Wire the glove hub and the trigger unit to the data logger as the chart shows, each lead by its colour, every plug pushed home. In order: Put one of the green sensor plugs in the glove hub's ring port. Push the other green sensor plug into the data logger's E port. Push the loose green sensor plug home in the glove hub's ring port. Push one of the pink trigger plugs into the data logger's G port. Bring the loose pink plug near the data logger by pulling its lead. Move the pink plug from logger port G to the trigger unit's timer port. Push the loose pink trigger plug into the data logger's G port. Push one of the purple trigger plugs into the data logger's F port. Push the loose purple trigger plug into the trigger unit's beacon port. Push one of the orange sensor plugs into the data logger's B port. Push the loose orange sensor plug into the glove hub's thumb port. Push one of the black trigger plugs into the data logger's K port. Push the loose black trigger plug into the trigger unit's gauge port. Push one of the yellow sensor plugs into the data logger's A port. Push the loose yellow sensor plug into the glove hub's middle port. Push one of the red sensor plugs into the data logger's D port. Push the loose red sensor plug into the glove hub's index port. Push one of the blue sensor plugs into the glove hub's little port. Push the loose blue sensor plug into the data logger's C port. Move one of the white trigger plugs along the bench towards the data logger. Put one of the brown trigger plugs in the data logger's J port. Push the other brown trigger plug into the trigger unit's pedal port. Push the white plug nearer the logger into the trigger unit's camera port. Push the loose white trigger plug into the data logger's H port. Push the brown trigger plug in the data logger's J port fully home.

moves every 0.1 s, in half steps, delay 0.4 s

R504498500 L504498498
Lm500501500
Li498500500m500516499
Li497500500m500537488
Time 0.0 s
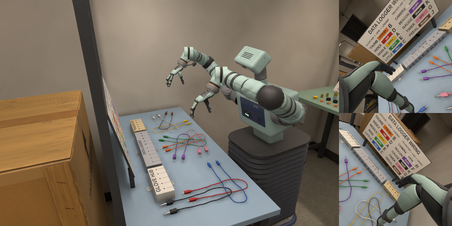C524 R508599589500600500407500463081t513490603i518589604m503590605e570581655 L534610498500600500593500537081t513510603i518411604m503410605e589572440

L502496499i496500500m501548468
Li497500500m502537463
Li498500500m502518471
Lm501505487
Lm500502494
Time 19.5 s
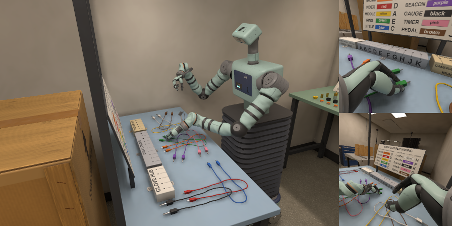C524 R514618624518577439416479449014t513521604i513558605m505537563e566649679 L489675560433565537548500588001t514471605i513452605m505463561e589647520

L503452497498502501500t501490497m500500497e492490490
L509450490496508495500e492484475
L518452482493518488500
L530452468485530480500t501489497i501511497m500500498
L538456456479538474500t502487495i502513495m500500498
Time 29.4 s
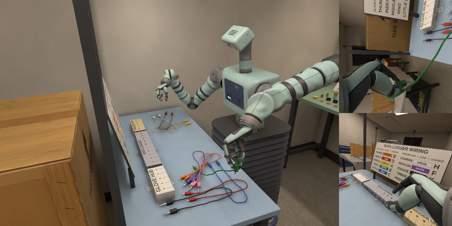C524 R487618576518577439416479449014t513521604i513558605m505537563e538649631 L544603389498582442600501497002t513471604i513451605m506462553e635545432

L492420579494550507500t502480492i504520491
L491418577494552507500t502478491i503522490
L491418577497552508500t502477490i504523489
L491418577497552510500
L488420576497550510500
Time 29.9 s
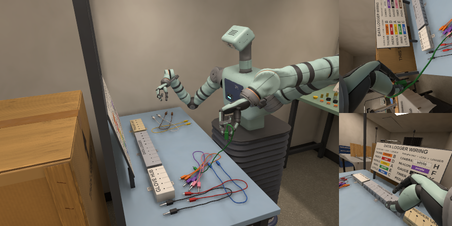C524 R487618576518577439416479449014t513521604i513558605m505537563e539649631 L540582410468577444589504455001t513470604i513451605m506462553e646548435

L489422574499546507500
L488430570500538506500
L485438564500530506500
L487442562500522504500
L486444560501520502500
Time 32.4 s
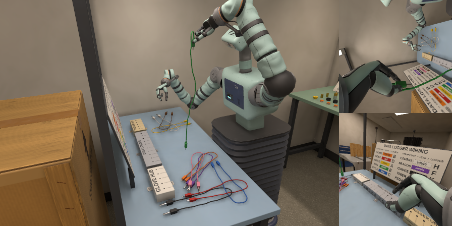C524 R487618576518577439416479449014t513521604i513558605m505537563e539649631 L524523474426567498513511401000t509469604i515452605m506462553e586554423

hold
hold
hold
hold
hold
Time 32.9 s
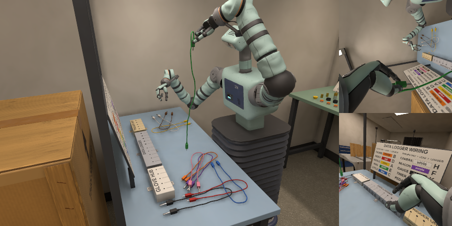C524 R487618576518577439416479449014t513521604i513558605m505537563e539649631 L524523474426567498513511401000t510470604i515452605m506462553e586554423

hold
hold
L501500519
L498504542499498498500
L493510572500496494500
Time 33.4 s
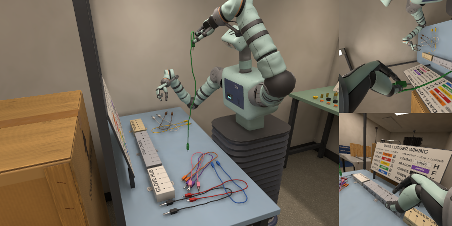C524 R487618576518577439416479449014t513521604i513558605m505537563e539649631 L524523474426567498513511401000t510470604i515452605m506462553e586554423

L488514596500496489500
L487516609500496489500
L487516616500496489500
L487518616502496488500
L487518616503496490500
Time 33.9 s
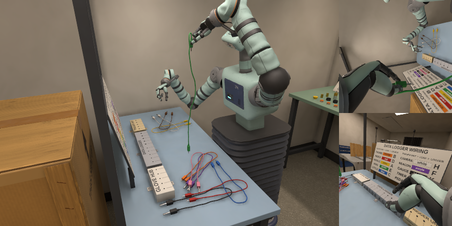C524 R487618576518577439416479449014t513521604i513558605m505537563e539649631 L522526488429570495516509402000t510470604i515452605m506462553e580550428

L486518614503496490500t507477490
L487520611503496490500
L489528600501494491500
L490542580500494494500
L493568546498494496500
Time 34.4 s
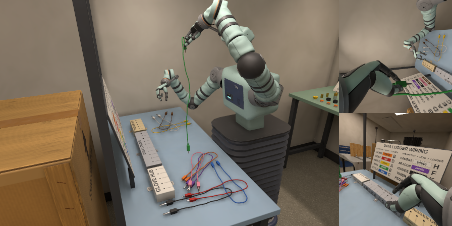C524 R487618576518577439416479449014t513521604i513558605m505537563e539649631 L517532520438578492521507403000t510470604i515452605m506462553e566540445

L495592513495494498500
L495602487493492499500
L495604472494490500500
L493596457496488500500
L492588443496486500500
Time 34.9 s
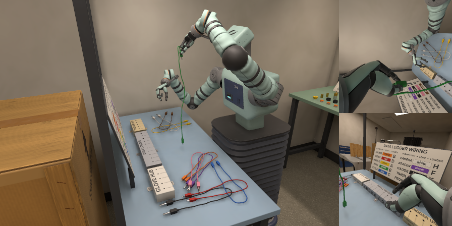C524 R487619576518577439416479449014t513521604i513558605m505537563e539649631 L514549538443581486528503404000t511470604i515452605m506462553e558540455

L491584430496486500500
L490582422495484498500
L490580422495484498500
L488580423496484500500
L488580423496484500500
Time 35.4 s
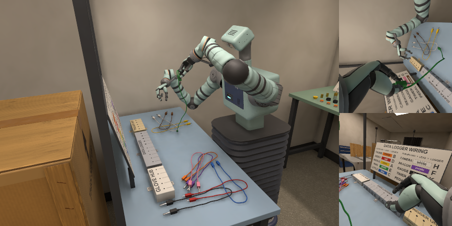C524 R487618576518577439416479449014t513521604i513558605m505537563e539649631 L511576525445580476539499408000t511470604i515452605m506462553e559551443

L488580425496484500500
L488580425496482500500t506480492i502519491
L486580424496482500500t505482494i501517493
L481580423500482500500t505480492i502519491
L475578424503480501500t504478490i504521490
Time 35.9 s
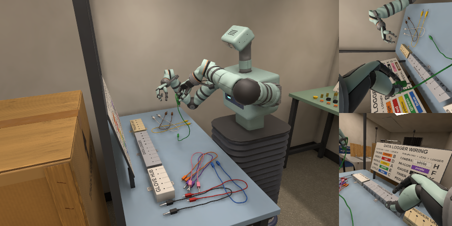C524 R487618576518577439416479449014t513521604i513558605m505537563e539649631 L507600503450579465553495415000t511470604i515452605m506462553e565565429

L472578423503480503500t503477490i504522490
L471576423504480505500
L470574426504480505500t502477490i504523489
L468574433502484504500
L461566447500490504500
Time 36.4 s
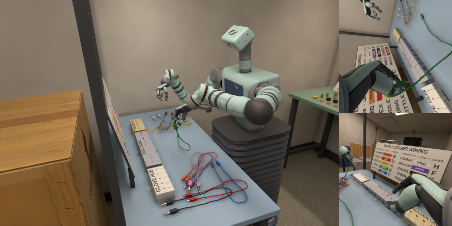C524 R487618576518577439416479449014t513521604i513558605m505537563e539649631 L501623481457580457567496426001t514470604i514452605m506462553e574580421

L455560460498496505500
L452554468498500505500
L451548477498502505500
L458542483497502503500
L467532488497502503500e479516513
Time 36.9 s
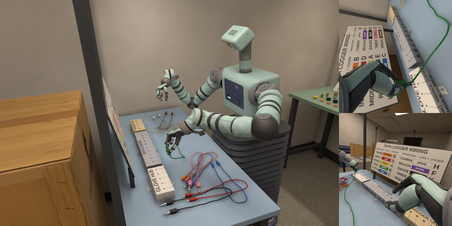C524 R487618576518577439416479449014t513521604i513558605m505537563e539649631 L490643464460579453576499435001t513470604i513452606m506462553e576593419

L478520494e485510511
L489508500
Lt501483494i503517493
Lt501489497i502512496
hold
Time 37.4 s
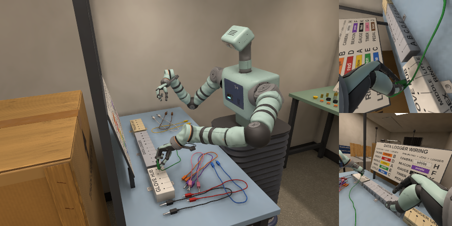C524 R487618576518577439416479449014t513521604i513558605m505537563e539649631 L480655459458577452575499434001t513470604i513452606m506462553e572600422

hold
Lt501488496
hold
hold
hold
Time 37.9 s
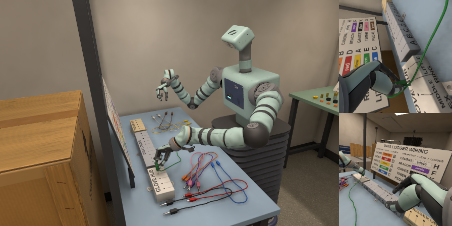C524 R487618576518577439416479449014t513521604i513558605m505537563e539649631 L479655459458577452575500434002t513471605i513451606m506462553e572601422

L503498501
L503500501
L504502500
L504504500
L503504501
L498504501
L496504500
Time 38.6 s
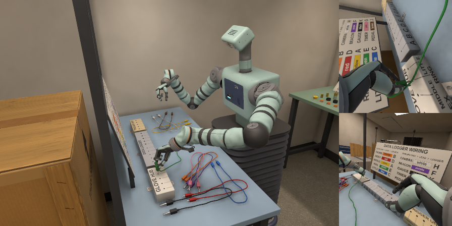C524 R487618576518577439416479449014t513521604i513558605m505537563e539649631 L479656459458577452575500434002t513471605i513451606m506462553e572601422

L497504499
L502504499
L504504500
Lt501487495i502514495
Lt502484495i503516494
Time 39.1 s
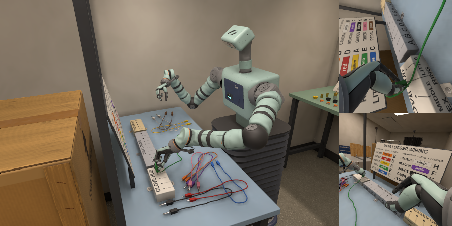C524 R487618576518577439416479449014t513521604i513558605m505537563e539649631 L479658459458577452575500434002t512471605i513451606m506462553e571602423

Lt502482494i503518493
Lt503480492i504520491
Lt504478491i504523490
Lt504476489i505525488
hold
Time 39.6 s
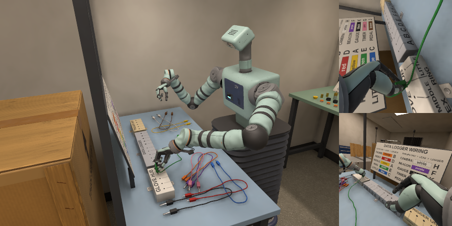C524 R487618576518577439416479449014t513521604i513558605m505537563e539649631 L479659459457577452575500434001t512470605i514451606m506462553e571603423

hold
L504504498t505471485i506530483
L504508498t505469484i507532482
L505514496500500500500
L504518494i507532481
L504518494500500500500
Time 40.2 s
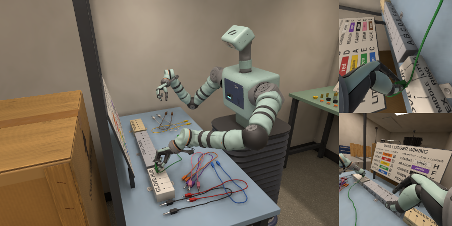C524 R487618576518577439416479449014t513521604i513558605m505537563e539649631 L479659459457577452575500434000t511469604i513451606m506462553e571603423

L504518494
hold
hold
L501514493
hold
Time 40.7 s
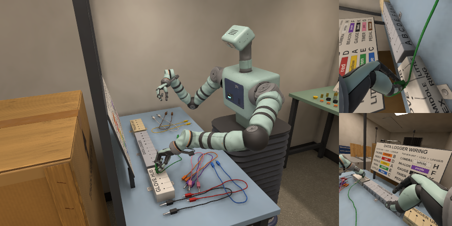C524 R487618576518577439416479449014t513521604i513558605m505537563e539649631 L479660459456576452575501433000t509468604i513451606m506462553e572605423

hold
hold
hold
hold
hold
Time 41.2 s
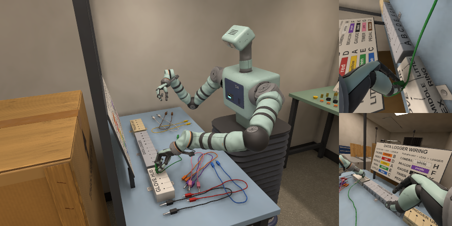C524 R487618576518577439416479449014t513521604i513558605m505537563e539649631 L479661459456576452575501433000t507468604i513451606m506462553e572605423

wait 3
L501512493
L500510496t508476488i505526486m500500501
L501506497t506492496i502510495m500503504
L502502499t505506500i500495499m500501508
Lt505509501i499492500m500501505
L502500499t505509501i499491500m500500503
L503494501500494500500t504508501m500500502
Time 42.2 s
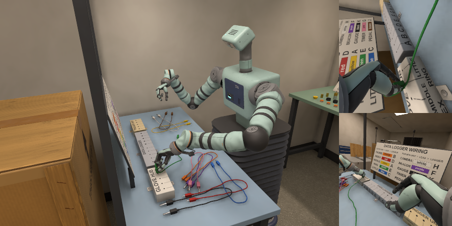C524 R487618576518577439416479449014t513521604i513558605m505537563e539649631 L479660460456576452575501433000t508469604i513451605m506463554e572605423

L503490501500488500500i500498500
L500490500500484500500
L499490498500480500500t502502500i500501500m500500502
L499492498500484500500t501501500
L500494500500488500500t501500500i500501500
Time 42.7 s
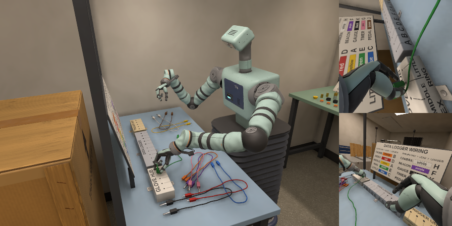C524 R487618576518577439416479449014t513521604i513558605m505537563e539649631 L479660459459576450578500437014t513479604i513442605m506464560e571605423

Lt500499500
hold
Lt499499500
Lt499499500
Lt499499500
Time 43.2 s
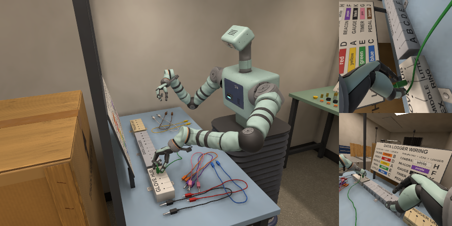C524 R487618576518577439416479449014t513521604i513558605m505537563e539649631 L479659459466576445585500447014t514480604i513443605m506464562e569607425

Lt499498500i500502500
L503496501t499496500i500504500
Lt499496500
Lt500496500i500504500
Lt500496500i500504500
Lt500496500i500504500
Lt500496500i501505500
Li501505499
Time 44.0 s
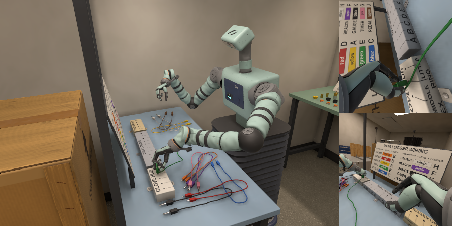C524 R487618576518577439416479449014t513521604i513558605m505537563e539649631 L479659459466576445585500447007t513475604i513447605m506464562e569607425

Lt501487496i502514495m500500498
Lt503478491i504522490m500500497
Lt503476490i505523489
Li504522490m500500497
Lm500500497
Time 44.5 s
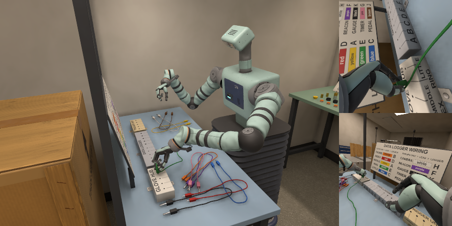C524 R487618576518577439416479449014t513521604i513558605m505537563e539649631 L479659459466576445585500447003t513472605i513451605m506464562e569607425

hold
Lm500500497
hold
hold
L504502498t503475488i505526486m500500498
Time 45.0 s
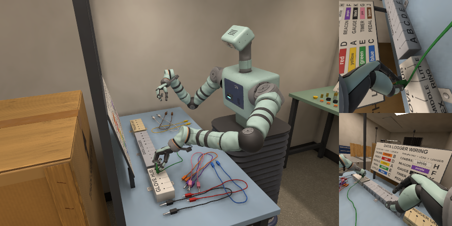C524 R487618576518577439416479449014t513521604i513558605m505537563e539649631 L479659459466576445585500447000t513470604i514451605m506464557e569607425

L504508498t503471485i505530483
L505514496t504470485i506530483m500499498
L505518496
L505518496
L504520494
hold
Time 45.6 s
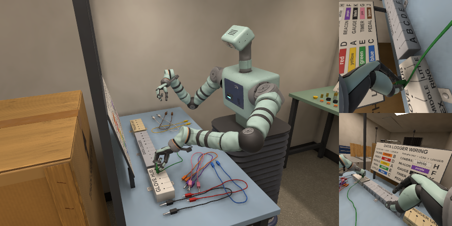C524 R487618576518577439416479449014t513521604i513558605m505537563e539649631 L479659459466576445585500447000t512469604i513451605m506463554e569608425

hold
hold
L502508495
L502504495
L501500497
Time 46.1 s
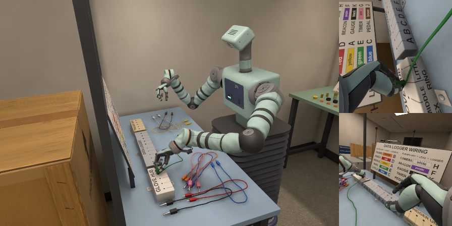C524 R487618576518577439416479449014t513521604i513558605m505537563e539649631 L479661459465576445585501447000t510469604i513451605m506463553e570609425

L502494499
L502492499
L502492499
L503492501
L503492501
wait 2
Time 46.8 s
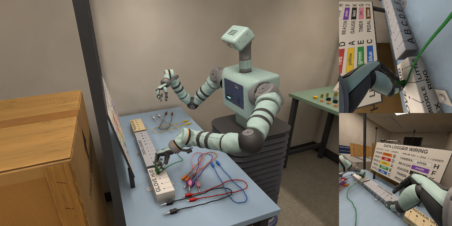C524 R487618576518577439416479449014t513521604i513558605m505537563e539649631 L479661459466577445585500447000t512469604i513451605m506463553e569608425

hold
hold
hold
hold
hold
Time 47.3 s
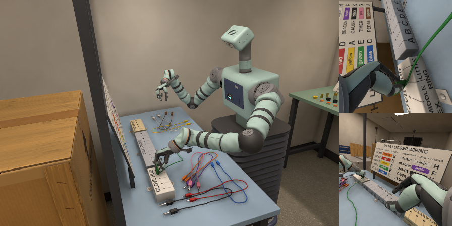C524 R487618576518577439416479449014t513521604i513558605m505537563e539649631 L479661459466576445585500447000t513470604i513451605m506463553e569608425

L503490501
hold
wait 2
Lt503473487i506528485
Lt501486494i503515493m500500503
Lt499502500i500498499m500501504
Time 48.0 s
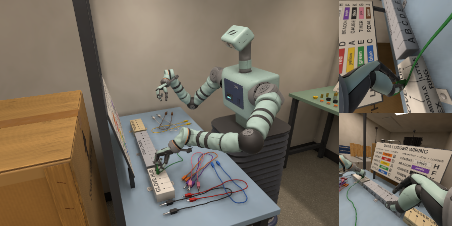C524 R487618576518577439416479449014t513521604i513558605m505537563e539649631 L479660459466577445585500447000t514470604i513451605m506463553e569608425

Lt499508501i499492500m499501508
Lt498509501i498492500
Lt498508500i498493500m500500502
Lt499503500i499498500m500500502
hold
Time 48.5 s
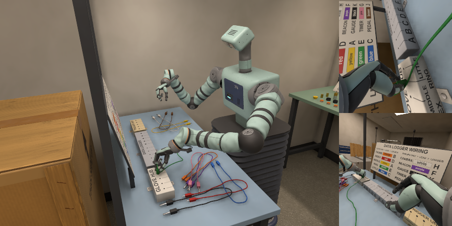C524 R487618576518577439416479449014t513521604i513558605m505537563e539649631 L479660459466576445585500447004t514472604i514449605m506464557e569608425

Lt500499500m500500502
hold
hold
L502496499
L502496499500502500500
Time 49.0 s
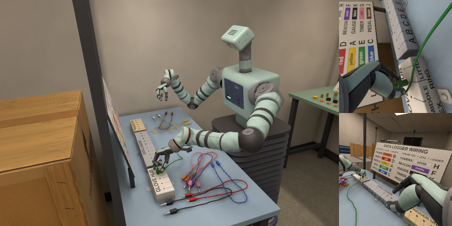C524 R487618576518577439416479449014t513521604i513558605m505537563e539649631 L479660459466576445585500447012t513478605i512443605m505464562e569608425

L502498499500506500500
L504500498500512500500
L504498498500518500500
L504498498501518502500
L504498498501514502500
L502498499500508500500
hold
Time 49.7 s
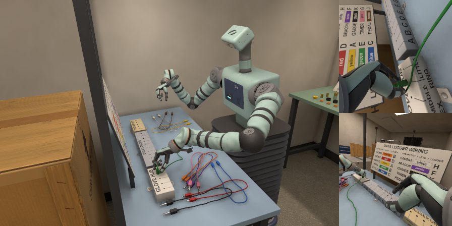C524 R487618576518577439416479449014t513521604i513558605m505537563e539649631 L479660459463576447581500442012t513478605i512443605m505464562e571606424

L502498499
hold
hold
hold
hold
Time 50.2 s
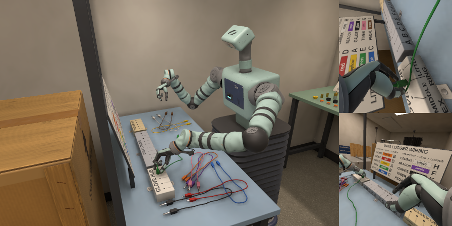C524 R487618576518577439416479449014t513521604i513558605m505537563e539649631 L479660459458576451576500435012t513478605i512443605m505464562e572605423

L502500499
L502502499
hold
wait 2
Lt500495500i500505500
hold
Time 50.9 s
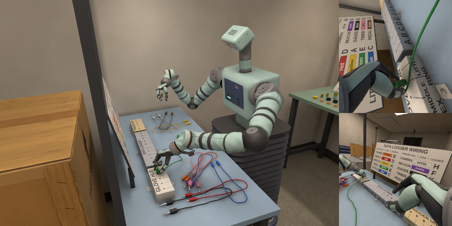C524 R487618576518577439416479449014t513521604i513558605m505537563e539649631 L479661459458576451576500435012t512478605i512443605m505464562e572606423

Lt500495500i500506500
Lt501495500i501506500
Lt501495500i501506500
Lt500495500i500501500
Lt501495498i501507498
Lt502485495i503516494m500500498
Lt502478491i504524490m500500497
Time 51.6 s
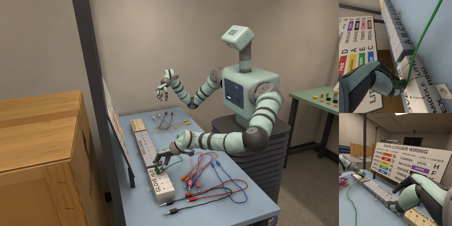C524 R487618576518577439416479449014t513521604i513558605m505537563e539649631 L479661459458576451576500435003t512472605i513449606m505464562e572606423

Lt503476490i505525488
Lm500500497
Lm500500497
hold
Lm500500497
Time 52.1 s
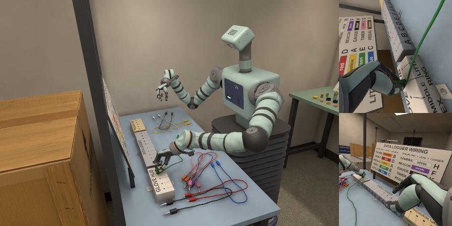C524 R487618576518577439416479449014t513521604i513558605m505537563e539649631 L479661459458576451576500435000t513470605i513451606m505464560e572606423

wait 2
L502492499m500500498
L502488499
L502482499
L503476501m500499498
L503476503
L503484503500502500500
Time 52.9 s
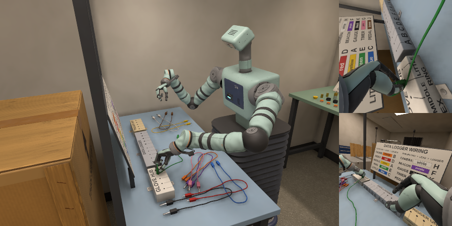C524 R487618576518577439416479449014t513521604i513558605m505537563e539649631 L479660459458576451576500435000t513470605i513452606m506463555e572605423

L503500501e496492500
L500508500
L500508500
L502506499
hold
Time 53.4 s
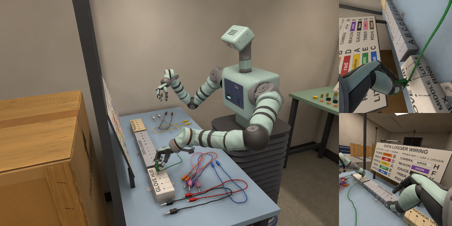C524 R487618576518577439416479449014t513521604i513558605m505537563e539649631 L479657459457576452575500434000t513469604i514454605m506462553e572603422

hold
L504502498
hold
hold
hold
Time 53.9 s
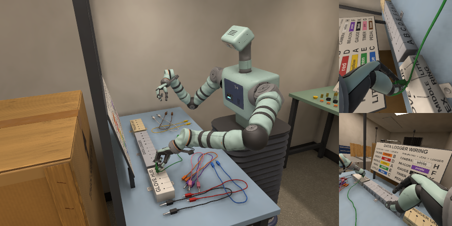C524 R487618576518577439416479449014t513521604i513558605m505537563e539649631 L479659459457576452575500434000t511469604i514454605m506462553e571603423

hold
Lt504481492i504520491
Lt503483493i503517493
L502500499t503485494i503516494
Lt503486495i502515494
L502504499t502487496i500514495
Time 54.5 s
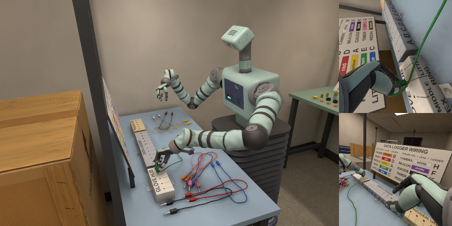C524 R487618576518577439416479449014t513521604i513558605m505537563e539649631 L479659459457576452575500434000t511469604i513452605m506462553e571603423

Lt502488496
L502504499i502513495
L502506499
Lt503488496
Li502512496
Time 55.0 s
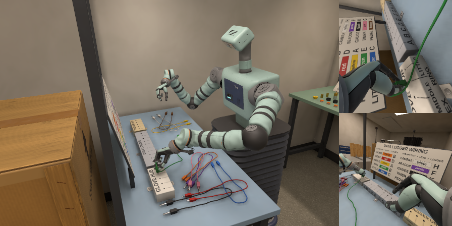C524 R487618576518577439416479449014t513521604i513558605m505537563e539649631 L479659459457576452575500434001t511470605i513451606m506462553e571603423

hold
hold
Lt503489497
hold
hold
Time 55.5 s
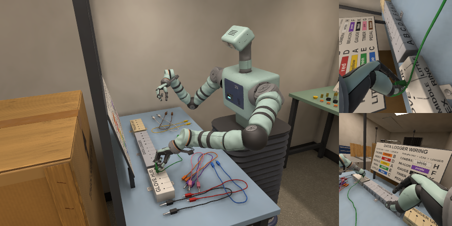C524 R487618576518577439416479449014t513521604i513558605m505537563e539649631 L478659459457576452575500434001t510470604i513451606m506462553e571604423

hold
L504502498
hold
L506502500
L508504499
L507506497
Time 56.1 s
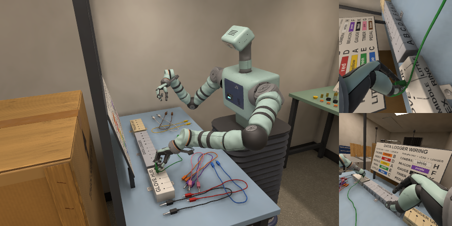C524 R487618576518577439416479449014t513521604i513558605m505537563e539649631 L479659459457576452575500434001t510471605i513451606m506462553e571604423

L506508498
hold
L504504498
L504504498
hold
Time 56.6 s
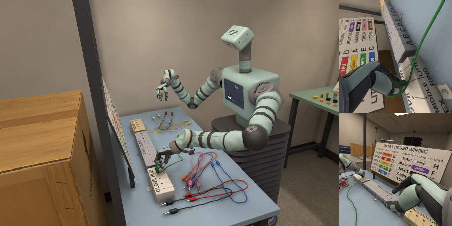C524 R487618576518577439416479449014t513521604i513558605m505537563e539649631 L479660459457576452575500434001t511471605i513451606m506462553e572604423

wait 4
Lt503490497i502510496m500500501
Lt503497498i501503498m500500502
Lt502504499i500495499m500501505
Lt502507500i500493500m500501508
Lt502507500i499493500
L503496501t501507500
Lt501505500i499498500
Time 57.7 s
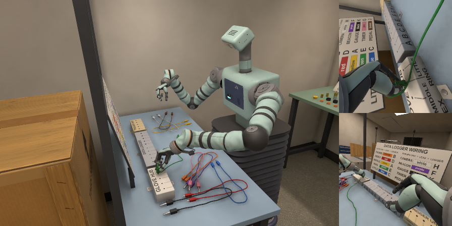C524 R487618576518577439416479449014t513521604i513558605m505537563e539649631 L479660459457576452575500434002t511471604i513450605m506462554e572604423

Lt501504501m500500501
Lt501502501
L500496500i500501500
hold
Lt500499500
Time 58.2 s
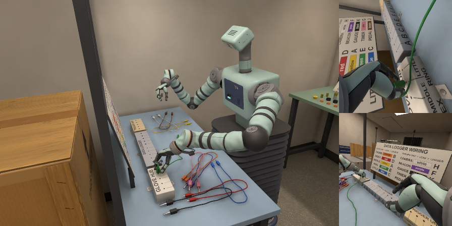C524 R487618576518577439416479449014t513521604i513558605m505537563e539649631 L480660459458577452575500434014t513480604i512443605m506463561e572604423

L503496501500498500500
L502496499500494500500t500499500
L500496500501492502500t500499500
L500496500501490502500
L500494500500490500500t500499500
